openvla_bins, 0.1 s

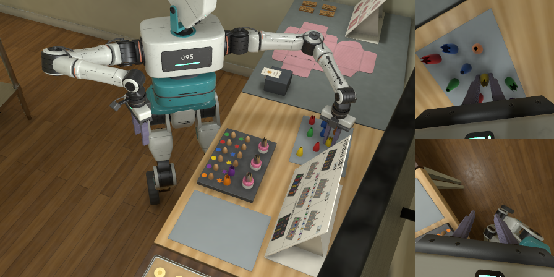R -248 -9 1473, -2 70 71, -53 -61 58, 57. L 524 17 1691, -2 70 71, 78 46 -43, 25. Base. Camera 1223, 2 -70 -71

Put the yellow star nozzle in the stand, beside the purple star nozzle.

128 128 128 128 128 128 114 128 125 125 128 128 128 0 128 128 128
